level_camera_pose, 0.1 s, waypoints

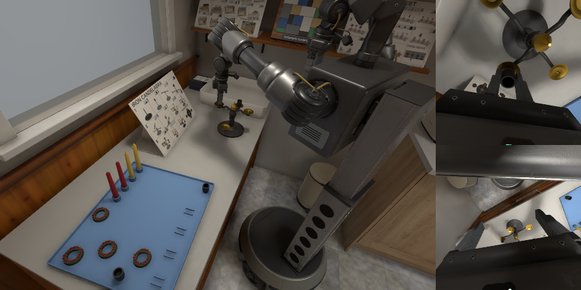R 389 304 845, 0 100 0, -61 0 -79, 110. L 56 595 1091, 0 100 0, 17 0 -99, 28. Base. Camera 766, 5 64 77, 100 -8 0
R597576461500600500439500421110 L514649523500600500517500401028 B500500500

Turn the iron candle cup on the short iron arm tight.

L514649522500600500511500401018
